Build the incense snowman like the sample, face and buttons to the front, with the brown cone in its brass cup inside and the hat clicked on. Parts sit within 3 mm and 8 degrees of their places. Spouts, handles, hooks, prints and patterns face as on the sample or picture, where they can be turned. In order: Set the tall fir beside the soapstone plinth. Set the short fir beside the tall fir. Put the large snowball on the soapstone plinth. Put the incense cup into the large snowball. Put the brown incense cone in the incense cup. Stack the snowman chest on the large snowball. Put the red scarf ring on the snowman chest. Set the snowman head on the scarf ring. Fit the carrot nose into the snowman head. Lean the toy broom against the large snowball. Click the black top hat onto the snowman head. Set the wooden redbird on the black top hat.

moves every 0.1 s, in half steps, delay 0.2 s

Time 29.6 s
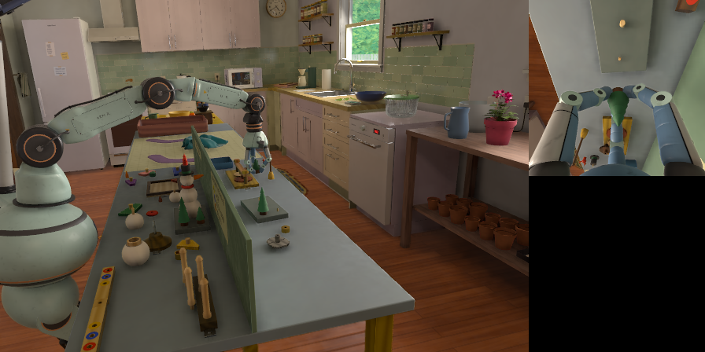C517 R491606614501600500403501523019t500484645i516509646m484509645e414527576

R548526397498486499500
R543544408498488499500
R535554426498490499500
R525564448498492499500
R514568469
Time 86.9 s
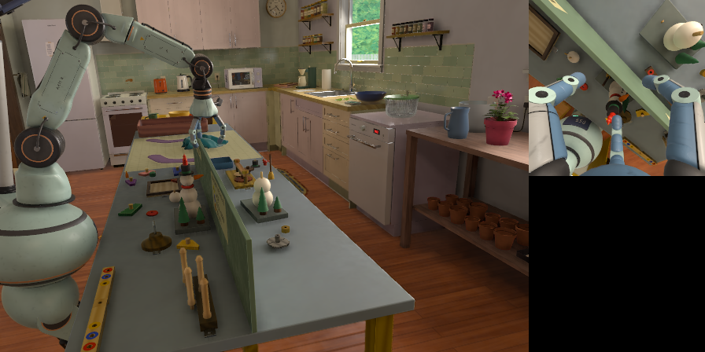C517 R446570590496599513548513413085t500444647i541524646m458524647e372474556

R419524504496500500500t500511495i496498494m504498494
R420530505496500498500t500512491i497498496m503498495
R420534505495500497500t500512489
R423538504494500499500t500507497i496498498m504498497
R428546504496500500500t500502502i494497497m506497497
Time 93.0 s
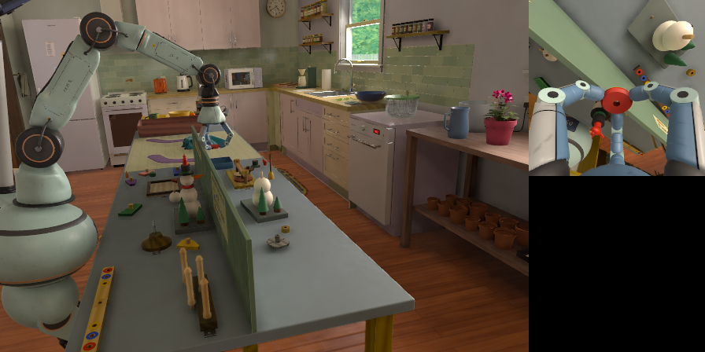C517 R458578590500600500551500414038t500472633i523514632m477514632e381480560

R614548496499498497500
R605552497499498497500
R587556499501498498500
R566556500
R539548501
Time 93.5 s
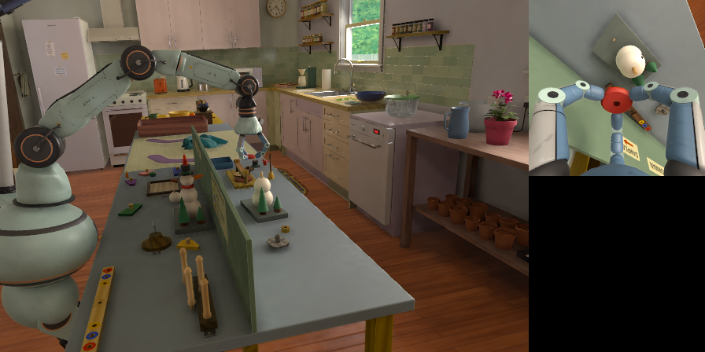C517 R488590589499600500553500415038t500472633i523514632m477514632e406504564

R517536501
R504518500
R500506500
hold
hold
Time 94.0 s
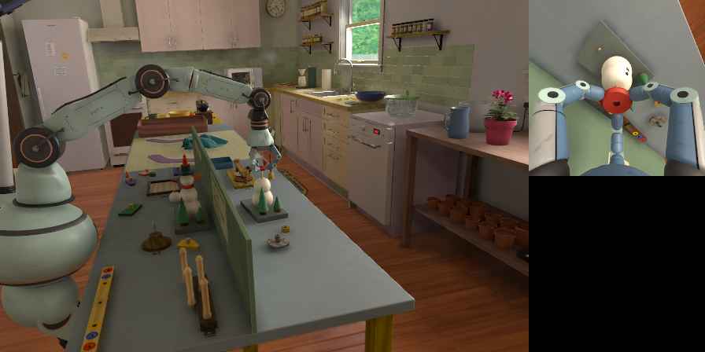C517 R496599589500600500553500415038t500472633i523514632m477514632e414518564

R499502502i492497497
R501506503
R502510501
R502512501
R502512501
R500510500
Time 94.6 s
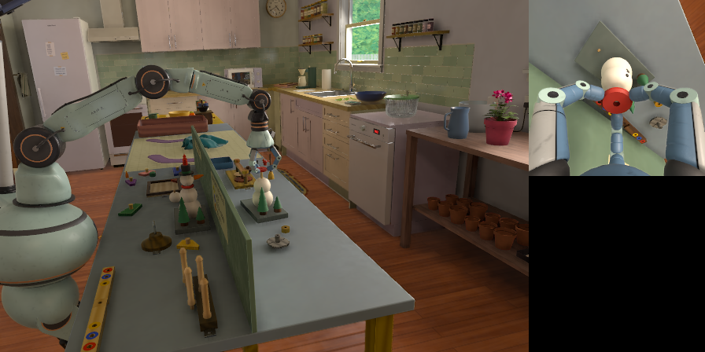C517 R496601589500600500553500415038t500472633i523514632m477513632e415518564

R500510500
R500510500
R500510500
R498510499
R500510500
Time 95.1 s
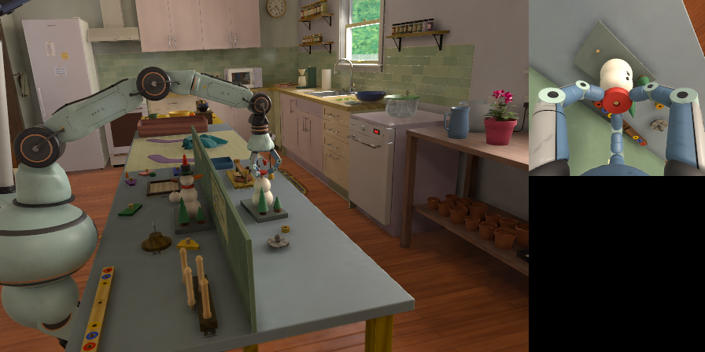C517 R496604589500600500553500415038t500472633i523514632m477513632e415519565

R500510500
R499510502
R499508502
R500508500
R500508500
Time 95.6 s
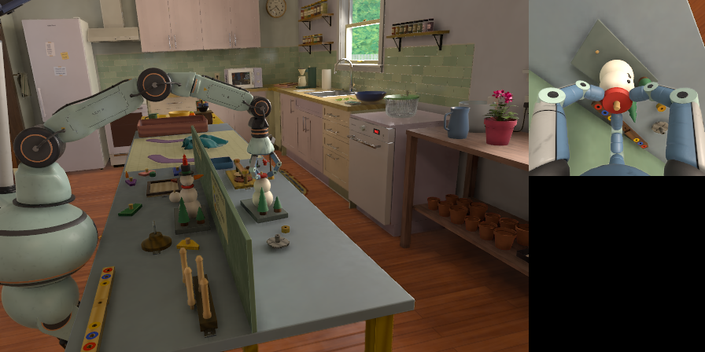C517 R496607589500600500553500415038t500472633i523514632m477513632e415520565

R500506500
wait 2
R500502500t500503498i496497498m504498498
Rt500501500i499500500m501500500
Rt500498500i502501500m498501500
Rt500496500i503502500m497502500
Rt500493503i506503503m494503503
Ri506503504m494503504
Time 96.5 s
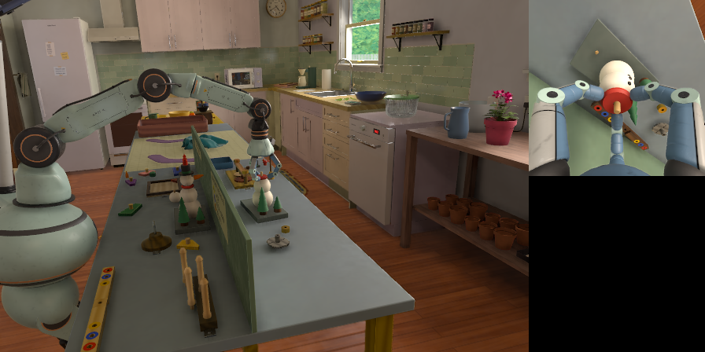C517 R496608589500600500553500415040t500472633i524515632m476514632e416521565

Ri504502503m496502503
Rt500499501m499501501
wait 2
R500492500
R500478500
R500466500
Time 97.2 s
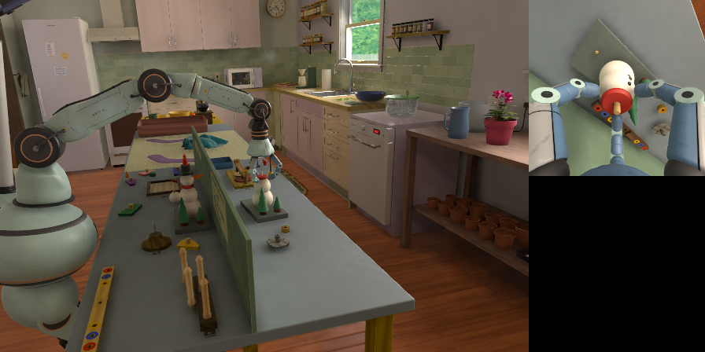C517 R496608589500600500553500415054t500465636i530518636m470518636e416521565

R500466500
R500476500
R500488500
hold
hold
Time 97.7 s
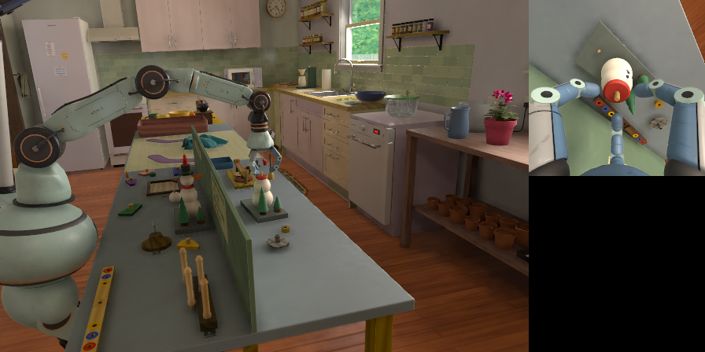C517 R496601589500600500553500415054t500465636i530518636m470518636e415518565

hold
Rt500499501i502500501m499501501
Rt500489507i510505507m491505507
Rt500475511i524514512m476514512
Rt500460510i535520510m465520510
Rt500465505i532518504m468518504
Rt500478500
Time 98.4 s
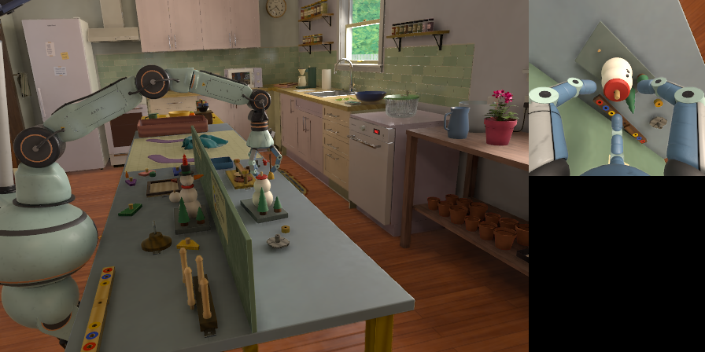C517 R496601589500600500553500415074t500455642i539523643m461523643e414518565

Rt500490498
hold
Ri501501500
hold
hold
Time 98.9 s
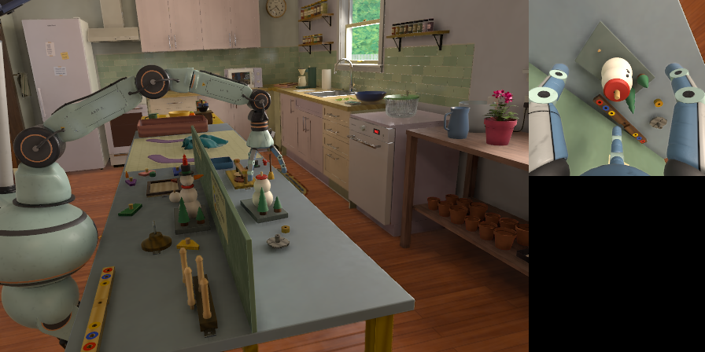C517 R496601589500600500553500415142t500419647i571540647m430540647e414518565

R496482500500498500500
R489462504500496500500
R473448511500494500500
R454444518500490500500t500506501i495497500m505497500
R441448523500488500500t500513500i489494500m510494500
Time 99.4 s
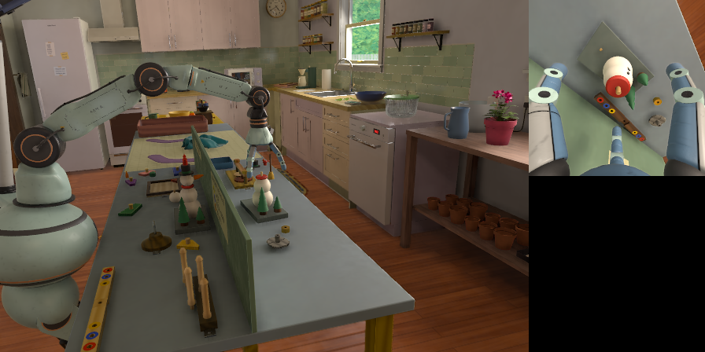C517 R495597590500600500555500416142t500418646i571541647m430541647e413515564

R434454527500486500500t500513500m510494500
R429462529499484502500t500510499i491495499m509495499
R428468530499484502500t500506500i491495500m509495500
R426472530499482502500t500505500i491494500m510494500
R425476529501482503500t500505500i490494500m510494500
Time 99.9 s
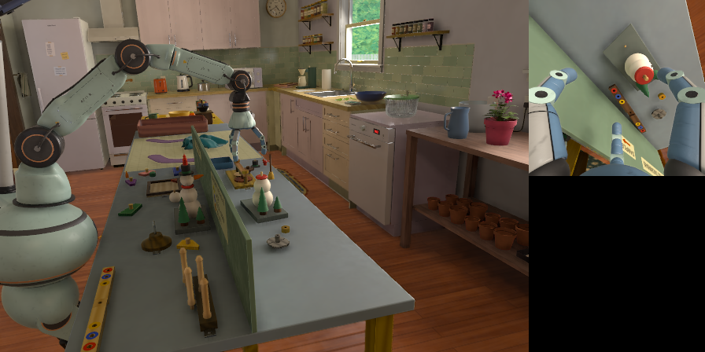C517 R479584596501600500564500423122t500431647i560535647m441534647e400498566

R425480529501484503500t500506500i490494500m510494500
R426482530500484500500t500507500i490495500m510494500
R426484531500482500500t500508500i490494500m510494500
R423488532499482502500t500509500i490494500m510494500
R424492530499484502500t500509500i490494500m510494500
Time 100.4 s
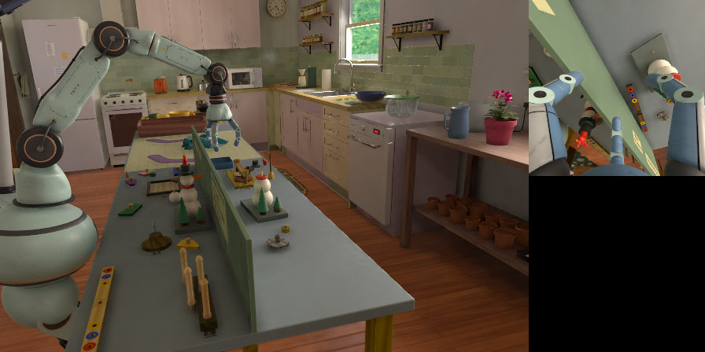C517 R458577604501600500576500435094t500440647i546526647m455526647e385485566

R424494530502482501500t500509500i496498500m505498500
R423498532502482501500t500511500i495497500m504498500
R423502532499484502500t500512500
R424508530499484502500t500505499i491495498m509494498
R425514529500482500500t500504500i498499500m501499500
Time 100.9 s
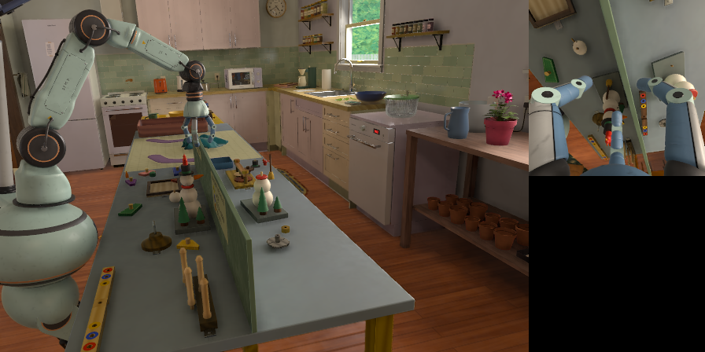C517 R437575612501600501586500449068t500454647i535520647m466520647e371477566

R427526528500482500500t500507499i491495498m509495498
R434538528501484503500t500502501i502501501m497502501
R444552525501488503500t500501500
R456564519500490500500i505503501m495503501
R467572513500492500500t500499500
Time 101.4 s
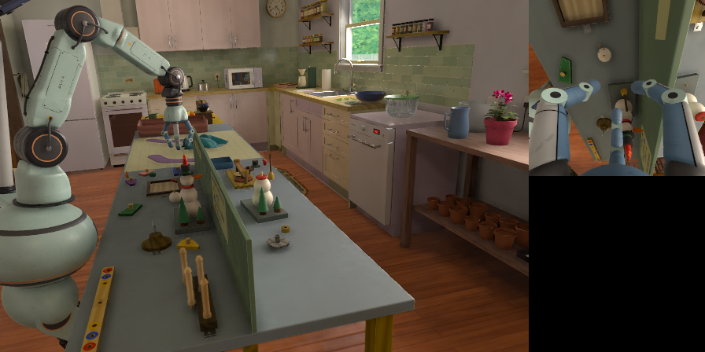C517 R416581620501600500593499463050t500465646i528516646m473516646e363474566

R475578510502494501500
R484582506
R492582503
R497580501
R500578500500498500500
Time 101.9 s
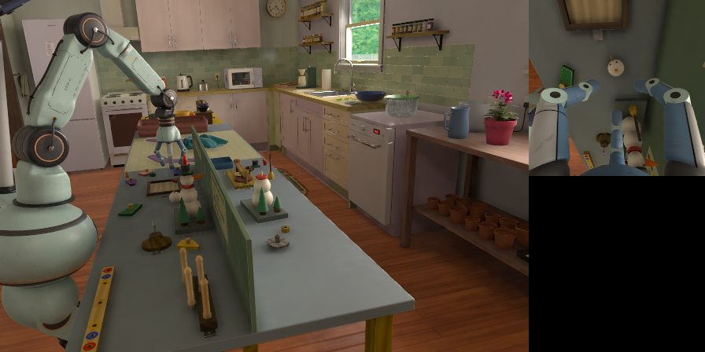C517 R407601624500600500595500469058t500463647i532519647m468518647e367479574

R500560500
R500540500
R500520500
R500506500
hold
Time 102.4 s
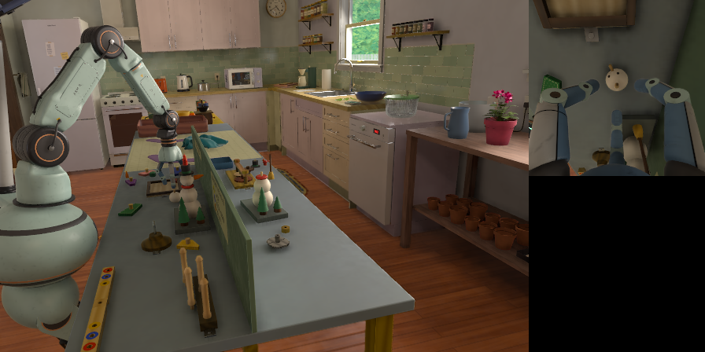C517 R407619624500600500595500470059t500463647i532519647m468519647e374487583

hold
R500514500
R500530500
R500544500500502500500
R500550500t500501500i499499500m501499500
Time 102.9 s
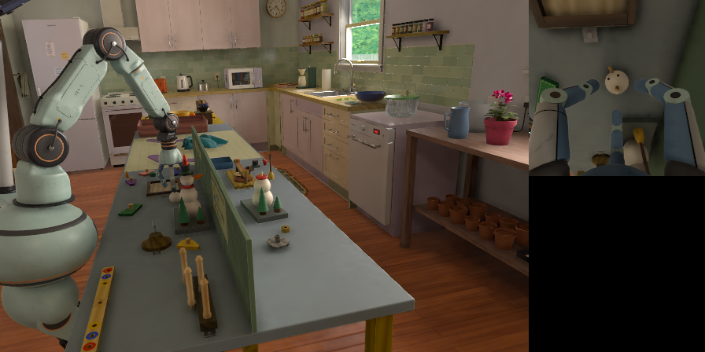C517 R407622624500600500595500470059t500463647i532519647m468519647e375488584

R500544500t500505499i494496498m506496498
R500530500t500501500i499499500m501499500
R500516500t500505499i493496498m507496498
Rt500499501i501501501m498501501
hold
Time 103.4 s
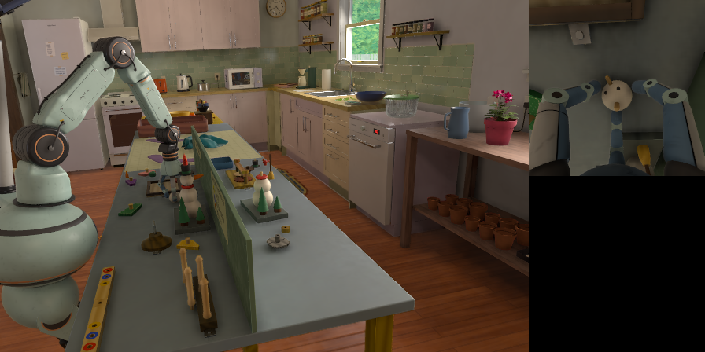C517 R407633624500600500595500469052t500465646i529517646m471516646e379495589

Rt500504501i497498501m503498501
Rt500503499i497499499m503499499
Rt500511497i487492496m514493496
Rt500506500i496498500m504498500
Rt500499501i501500501m499500501
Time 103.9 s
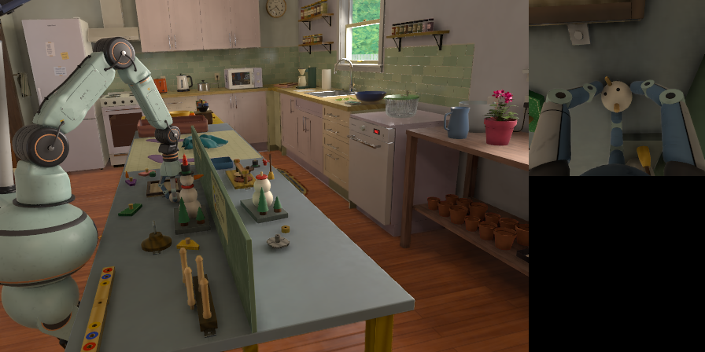C517 R407633624500600500595500469045t500469646i526515646m474515646e379495589

Rt500508497i489494496m510494496
Rt500518492i477487488m522487488
Rt500524489i470483482m529483483
Rm528484484
Rt500522490i473484484
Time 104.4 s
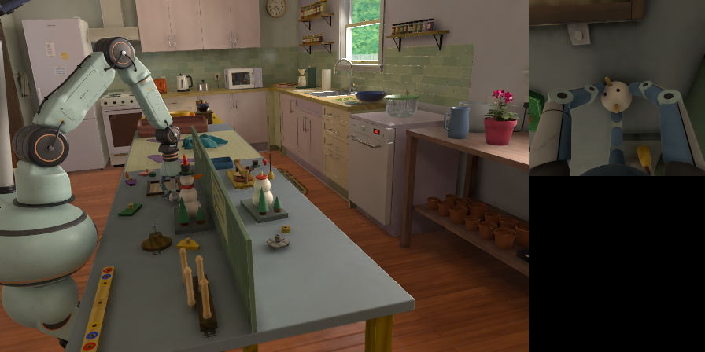C517 R407633624500600500595500469039t500472646i523514646m476513645e379495589

Rm528485484
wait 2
R500482500
R500462500
R498440499
R498424499
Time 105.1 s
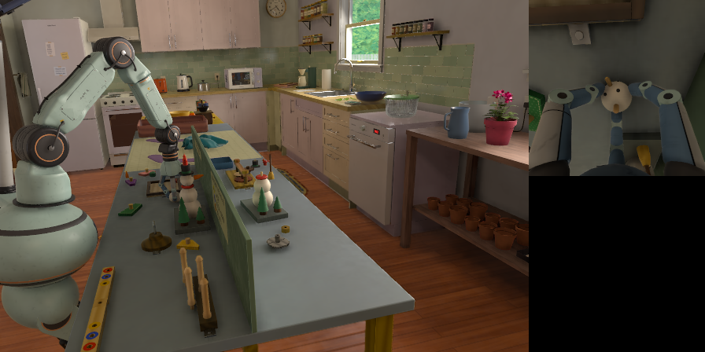C517 R407632624500600500595500469038t500473646i523514645m477513645e379494589

R500414500
R500414500
R500414500
R502414501
R504416500500502500500
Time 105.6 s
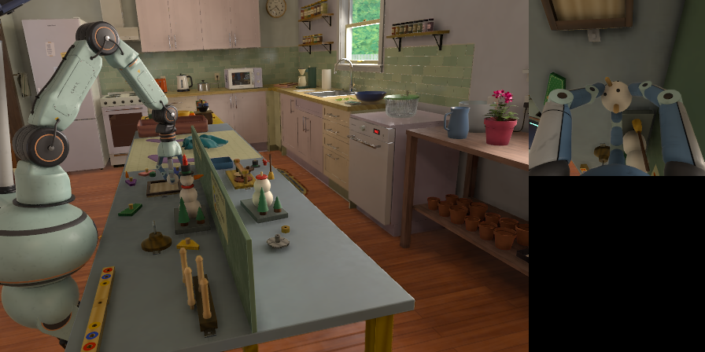C517 R407611624501600501595500469038t500473646i523514645m477513645e370483579

R509416495499506502500
R517416492499510502500
R527420490500514500500
R543426485500524500500
R557434478497534501500
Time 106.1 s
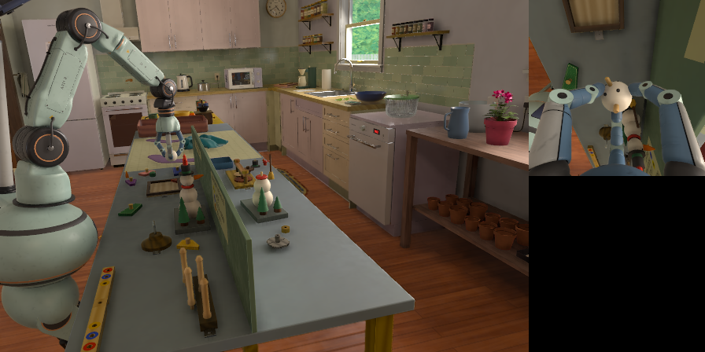C517 R409587623500600501594500465038t500473646i523514645m477513645e363474568

R576450470497544501500
R592468464498552499500
R601486459498558499500
R605498459500560500500
R605508459500560500500
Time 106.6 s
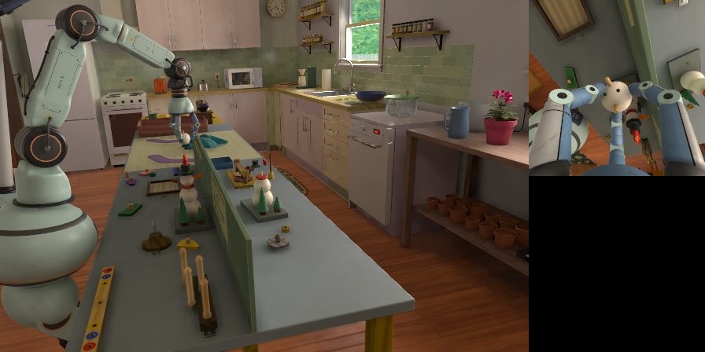C517 R424572617500600500580500439038t500473646i523514645m477513645e366474564

R604514458498560499500m528486484
R604520458498560499500
R606526457498562499500
R606532457500562500500
R604538458501560498500
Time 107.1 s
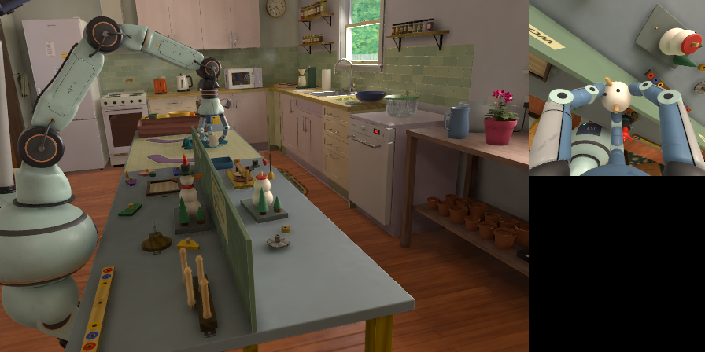C517 R455574605498600500528501404038t500473645i523513645m477513645e383484566

R603544460499560497500
R600546461498558499500
R590546465500552500500
R574544470501542498500
R549536481499528497500
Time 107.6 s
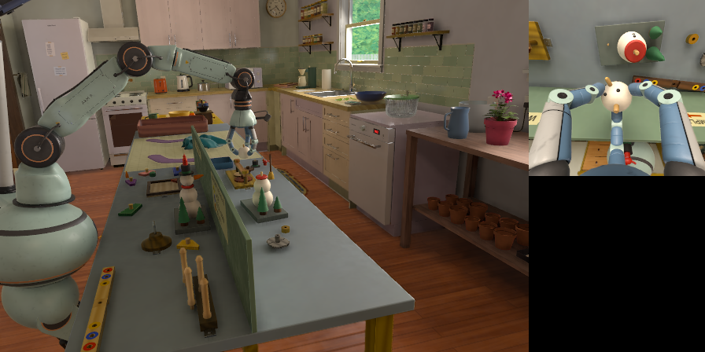C517 R484584594497600501471500404038t500473645i523513645m477513645e405503565

R527526490499514497500
R511514496501506498500
hold
hold
R499500502
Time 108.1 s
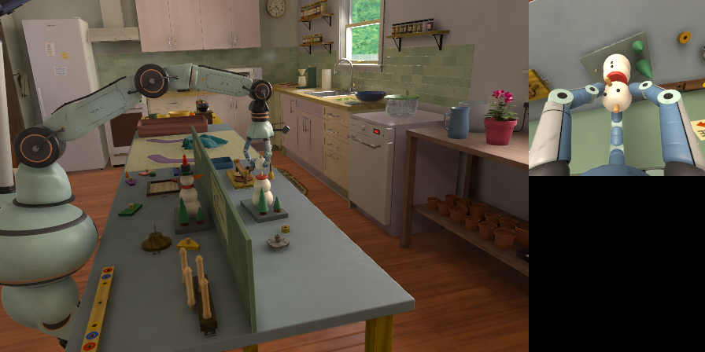C517 R496593589498600501449500414038t500473645i523513645m477513645e415517563

hold
hold
R500502500
R500506500
R501510503
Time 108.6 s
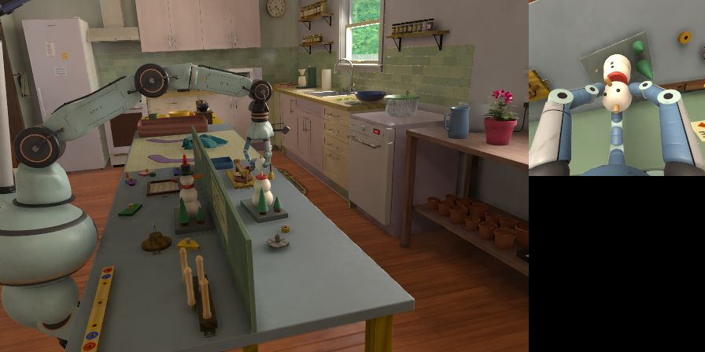C517 R496593589498600502449501414038t500473645i523513645m477513645e414517563

R501512503499502502500
R500512500
R500510500
R500510500
R500510500
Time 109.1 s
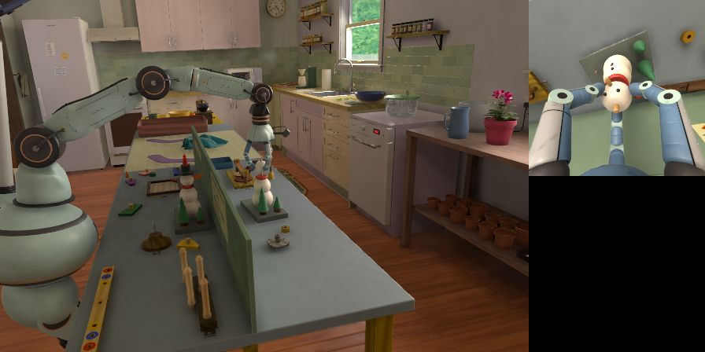C517 R496596589498600501449500414038t500473645i523513645m477513645e415519564

R500514500
R500518500
R502500501
hold
hold
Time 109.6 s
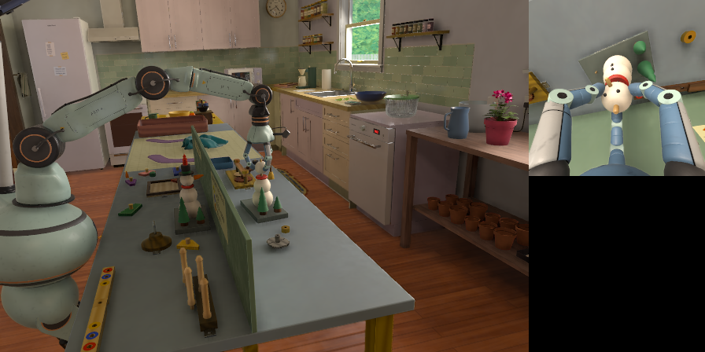C517 R496596589498600502449500414038t500473645i523514645m477514645e415519564

hold
R500502500
hold
R501502498
R501506498
R500510500
R500514500
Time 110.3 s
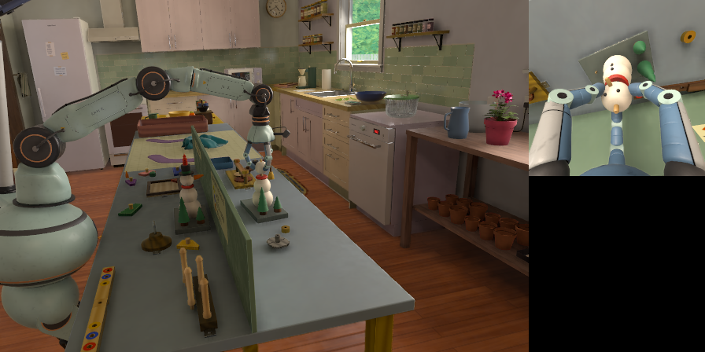C517 R496596589498600501449500414038t500473645i523514645m477514645e415519564

R500518500500500500500
R500520500
R501524498
R501528498m527484485
R500528500
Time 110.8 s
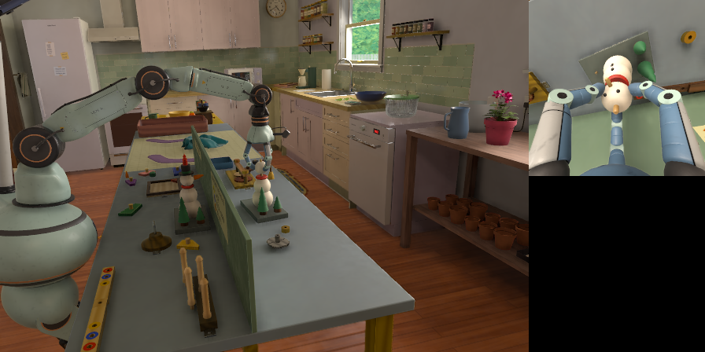C517 R496596589499600502449501414038t500473645i523514645m477514645e415519564

R502528501
R502526501
hold
hold
hold
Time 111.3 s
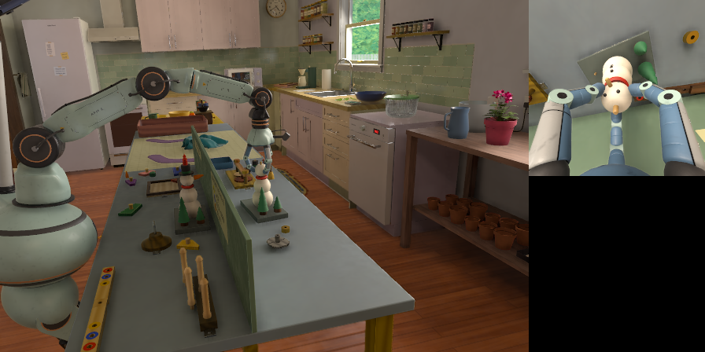C517 R496599589499600502449501414038t500473645i522514645m476513645e415519564

R500520500
R500524500
R502526501
R502526501
R500526500
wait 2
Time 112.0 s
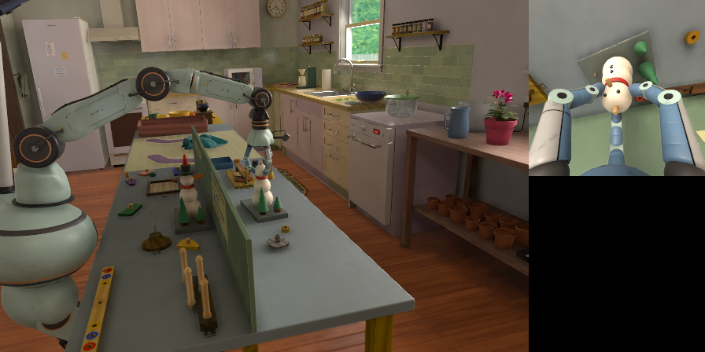C517 R496599589499600502449501414038t500473645i522514645m476513645e416520564

R502514501
R502506501t500516493i479487490m521488490
R500504500t500506498i493495497m508496497
R500504500t500499500i501500500m499500500
Rt500497500i502501500m498501500
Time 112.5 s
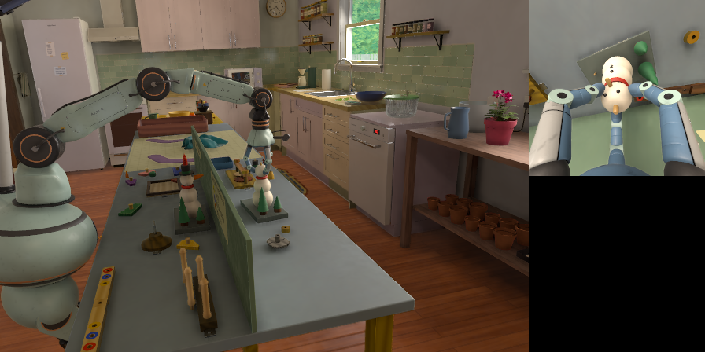C517 R496599589498600502449500414038t500473645i522514645m476513645e415520564

Rt500496500i503502500m497502500
hold
Ri502501500m498501500
hold
R500496500t500499500i502501500m499501500
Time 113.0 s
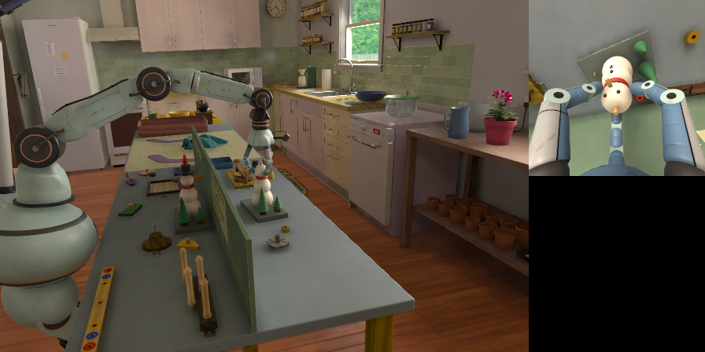C517 R496599589498600501449500414046t500468645i526516645m473515645e415520564

R500480500t500498501i503501501m498502501
R496462503i503501501
R487442509500498500500t500498501m498502501
R475426519500496500500
R460428530500494500500t500499500i501501500
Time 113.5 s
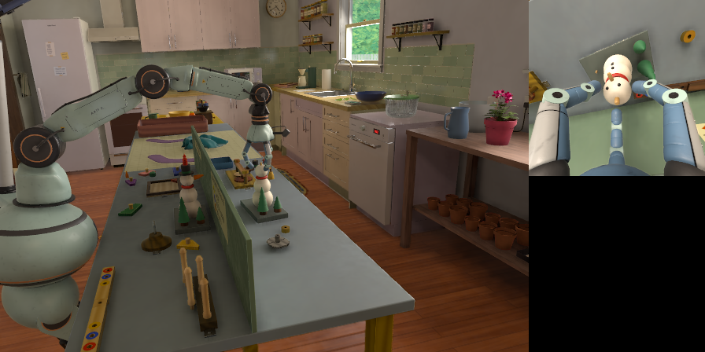C517 R496595589498600502449500414051t500466646i529517646m471517646e415518564

R444438544500492500500t500506500i496497500m505497500
R424454559500488500500t500512500i490494500m510494500
R408468569500486500500t500512500m510494500
R401482575500486500500t500502499i497499499m503498499
R400492577500486500500t500510496i488493495m513493495
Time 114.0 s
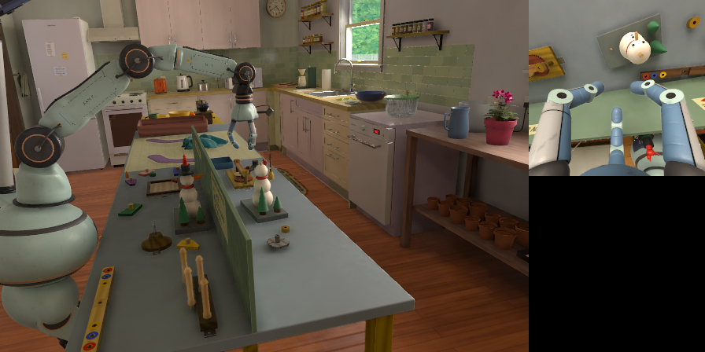C517 R483578599499600502455501411045t500470647i527515646m473515646e403502567

R401498579502484501500t500504499i496498499m504498499
R402500578502484501500t500513496i486492494m514492494
R400502577500486500500t500516492i480489488m519489488
R400502577500486500500t500499501i500500501m500500501
R402506578502484501500t500490505i510506506m490506506
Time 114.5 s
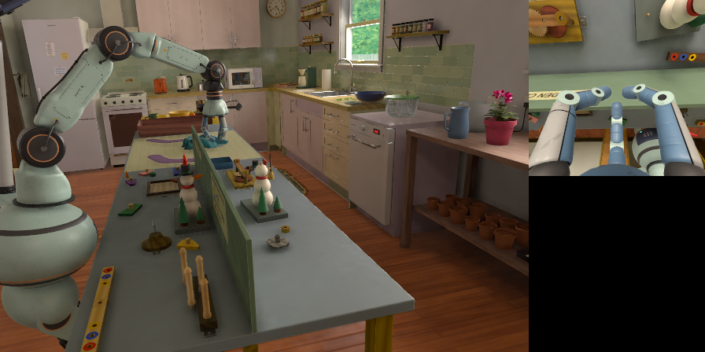C517 R452576622499600502469501405014t500485643i513507642m488507643e386488573

R403508576503484499500t500488506
R400512577502486501500
R400514577502486501500
R403520576502486501500
R404524577502486501500
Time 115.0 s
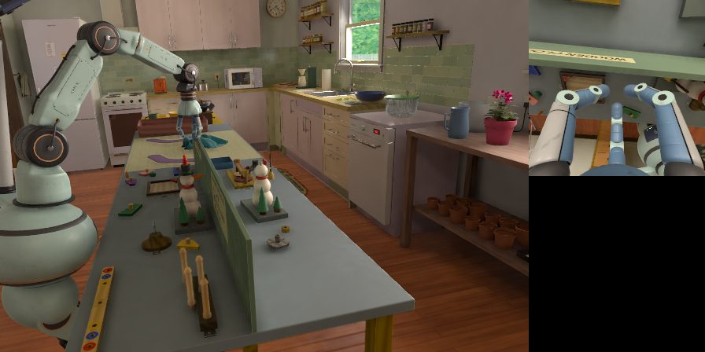C517 R424578643500600502483502401026t500479646i518511646m482511646e373484579

R403528576502484501500
R403530574503484499500
R404534572503486499500
R406536573502486501500
R408540574502486501500
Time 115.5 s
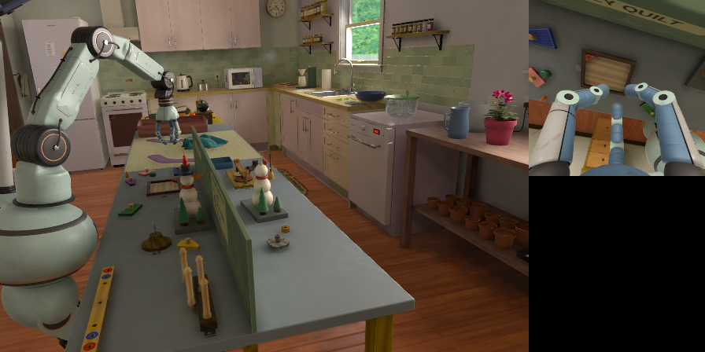C517 R397585664501600503497503400027t500478646i519511646m482511646e364486588

R408544574502486501500
R407546571502486501500
R407548571503486499500
R409550572503486499500
R408550574502486501500
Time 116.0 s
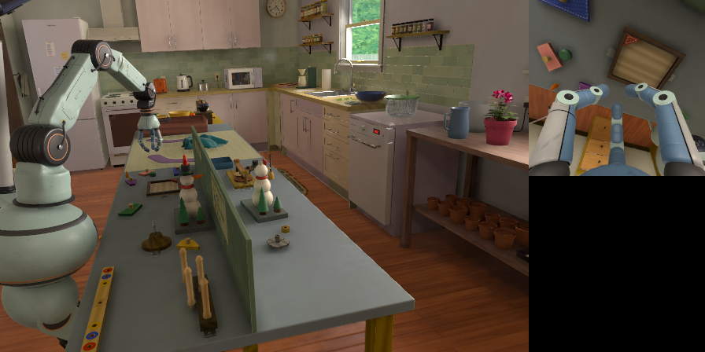C517 R371597683500600504511504401027t500478646i519511646m482511646e356495603

R409550572502486501500
R410550570503486499500
R410550570503488499500
R410550568504488502500
R423550561504488502500
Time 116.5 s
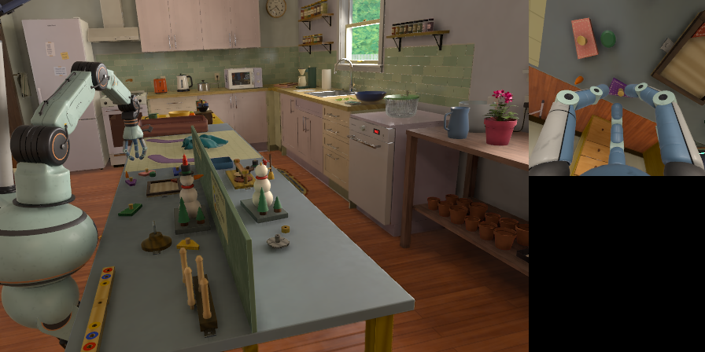C517 R345611703500600505524504403027t500478646i519511646m482511646e344513618

R437546550503490499500
R457538535503494499500
R477528520502496501500
R492516507
hold
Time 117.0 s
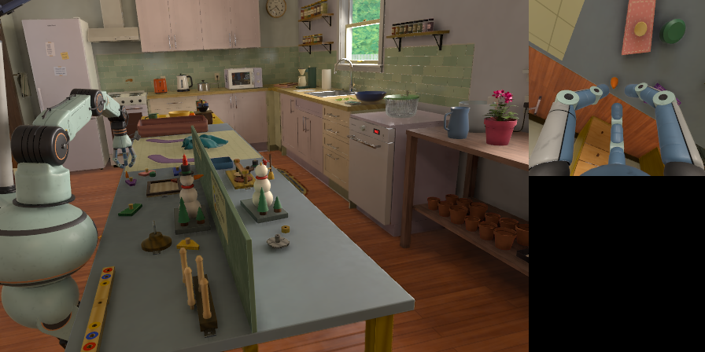C517 R327623716500600506532505405027t500478646i519511646m482511646e333537628

R500500500
hold
R500502500
R500512500
R500526500
R500538500
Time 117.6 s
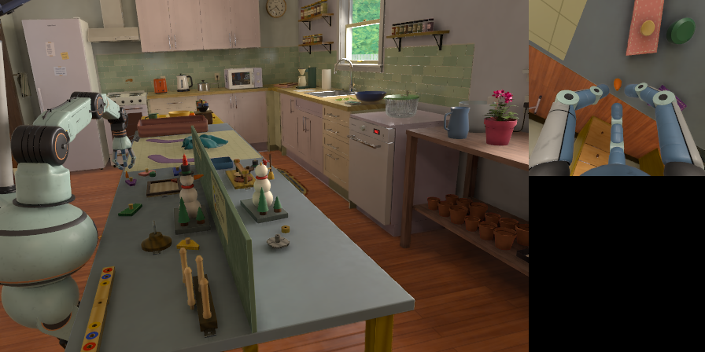C517 R327624716500600506533506406027t500478646i519511646m482511646e332540628

R500544500
R500540500
R500526500
R500512500
hold
